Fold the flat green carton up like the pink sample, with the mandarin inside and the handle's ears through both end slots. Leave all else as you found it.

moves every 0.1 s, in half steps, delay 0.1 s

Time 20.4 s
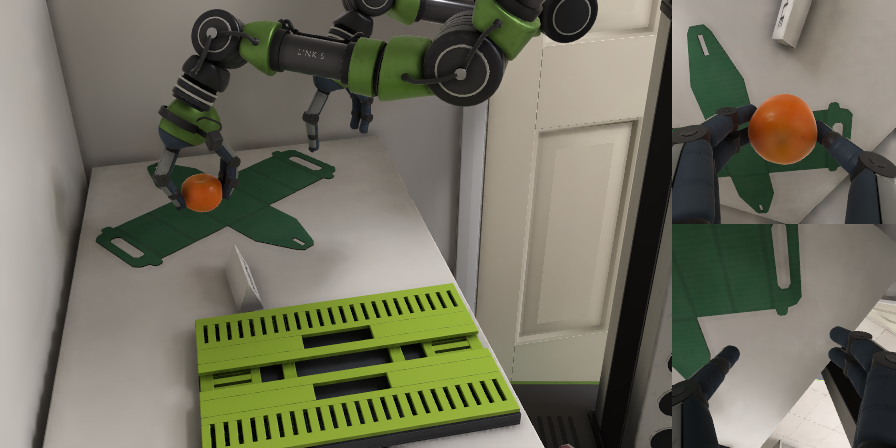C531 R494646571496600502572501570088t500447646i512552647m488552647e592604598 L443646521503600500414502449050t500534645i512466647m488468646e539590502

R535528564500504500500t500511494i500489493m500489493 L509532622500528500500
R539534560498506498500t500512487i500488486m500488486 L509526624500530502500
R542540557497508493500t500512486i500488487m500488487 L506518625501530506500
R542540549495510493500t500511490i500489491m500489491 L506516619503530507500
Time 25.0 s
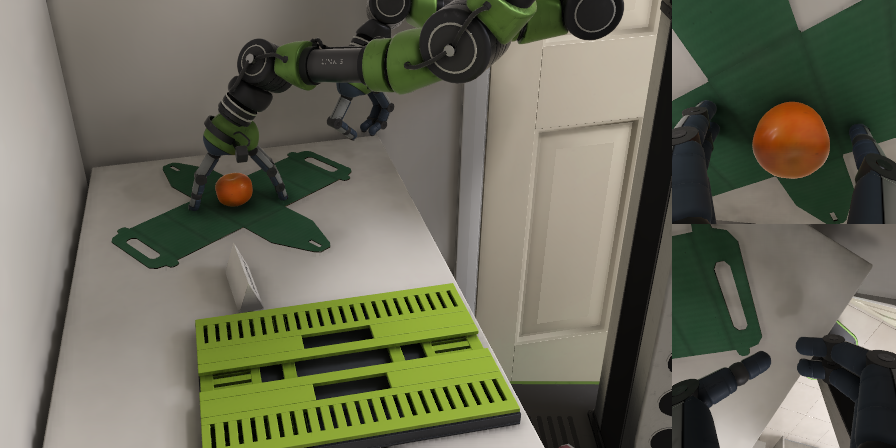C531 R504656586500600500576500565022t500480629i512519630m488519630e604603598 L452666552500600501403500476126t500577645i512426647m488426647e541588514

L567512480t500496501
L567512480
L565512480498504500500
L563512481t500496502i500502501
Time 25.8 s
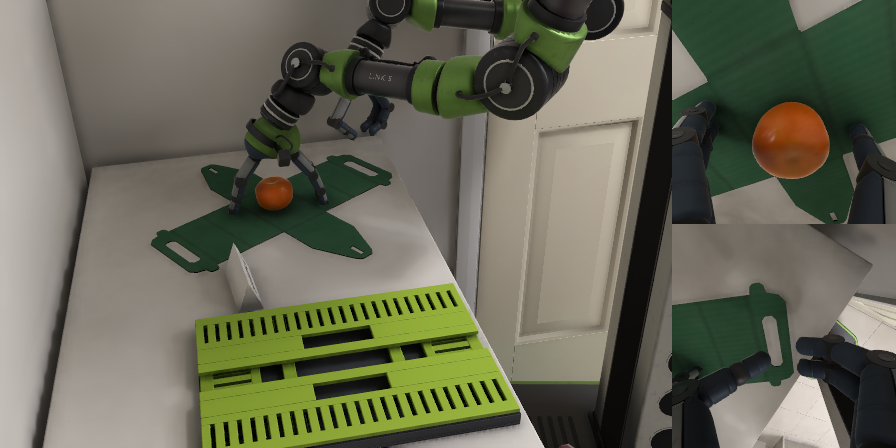C531 R504656586500600500576500565022t500480629i512519630m488519630e604603598 L469666548500600501402500478126t500576645i512426646m488426646e558598505

hold
Li500503501
hold
Lt500494502
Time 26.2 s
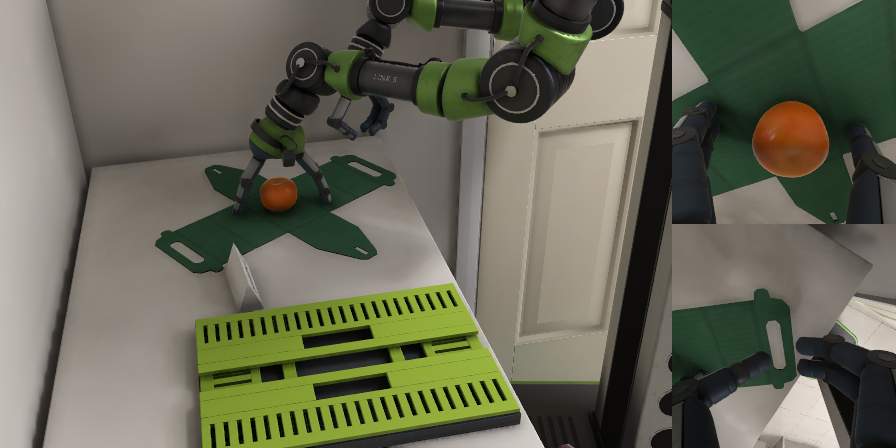C531 R504656586500600500576500565022t500480629i512519630m488519630e604603598 L470666547500600501402500478126t500576645i512426647m488426647e559598505

Li500502501
L509508496t500492501i500505500m500504500
L509484496t500486500i500513500m500512500
L509454496
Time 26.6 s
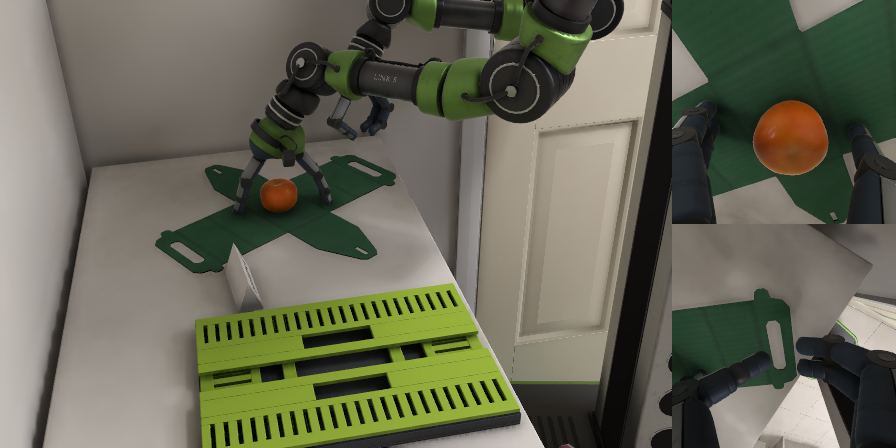C531 R504656586500600500576500565022t500480629i512519630m488519630e604603598 L470666547500600501402500478126t500575645i512427646m488427647e560598505

L507428497500502502500t500487500i500512500m500512500
R502496498 L499410494500500500500t500488500i500512500m500511500
R505492495502496500500 L477410473493490495500t500488500i500512500m500511500
R506488489502492500500 L449418447486480487500t500488500i500512500m500511500
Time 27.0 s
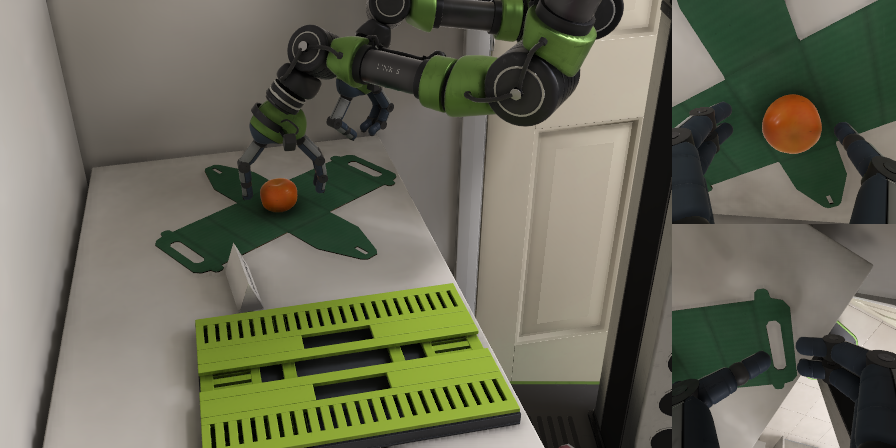C531 R504656586500600500576500565022t500480629i512519630m488519630e604603598 L471657547500600500402500479100t500559645i512442647m488441647e561599504

R509486483500492500500 L421446426484468487500t500488497i500512496m500511499
R508486477496496499500 L405478412485462491500t500488492i500512492m500511495
R508492477494500499500 L400510405492460498500t500487487i500513486m500512490
R508498479494502499500 L402530406497460504500t500488487i500512488m500513485
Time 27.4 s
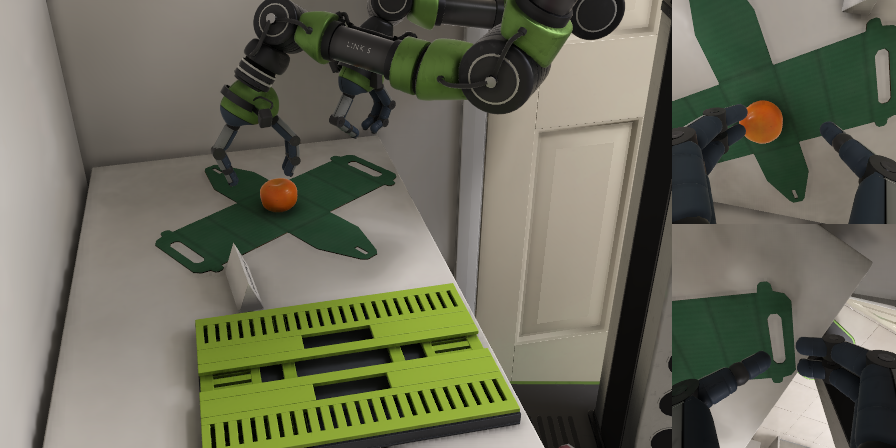C531 R505654584500600500574500568022t500480629i512519630m488519630e604603598 L461647537507600494406504465069t500543643i512459643m488456646e550594507

R506508489 L406546405500462508500t500489491i500511492m500511488
R504520501 L412556406504462511500t500489495i500510496m500511493
R498540520502500500500 L417562403508464514500t500490499i500509499m500510498
R493552535506498501500 L424562406510466514500t500494500
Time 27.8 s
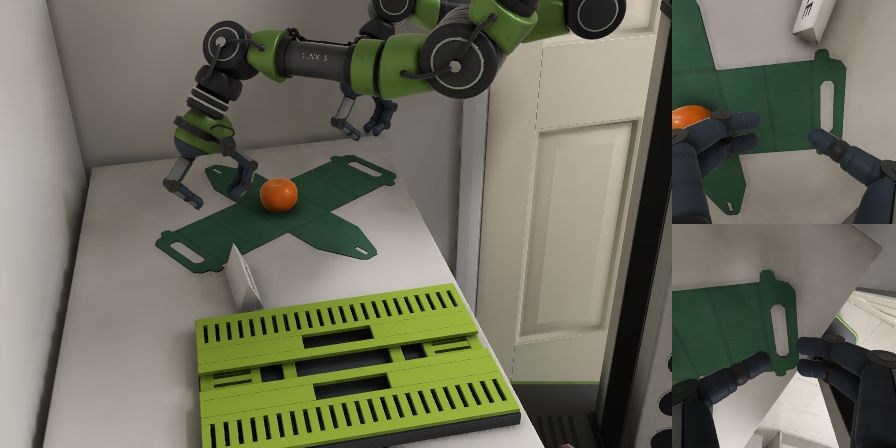C531 R506655582500600497574501567022t500480629i512519630m488519630e605603599 L445654522506600494416502446040t500529630i512473631m488471631e537588506

R494544533 L446546431508476510500t500495500i500505500m500505500
R496526520 Lt500499500i500501500m500501500
L490508486t500497498i500502499m500502499
Lt500498500i500502500m500503500
